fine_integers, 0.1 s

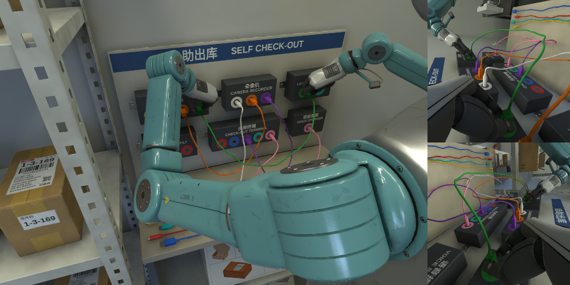R 588 -187 281, 69 -11 -72, 9 99 -7, 0, tips 22 38 123, 16 61 126, 6 45 63. L 627 177 282, 67 -1 -74, 10 99 7, 1, tips 21 -36 125, 15 -60 126, 6 -45 63. Base. Camera -62 400 625, 78 -30 -54, -38 -93 -2
58788,-18695,28145,708,23770,-1262,0,2186,3813,12316,1554,6135,12579,626,4456,6301,62693,17714,28241,1507,24058,415,136,2063,-3609,12513,1548,-5965,12650,649,-4525,6265,0,0,0

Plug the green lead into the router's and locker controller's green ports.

60302,-19401,27848,650,23718,-511,0,2020,6959,10692,2289,2506,10658,622,4454,6310,63892,17922,27844,1579,24020,-335,0,2087,-7402,10523,2373,-2130,10569,643,-4505,6322,0,0,0
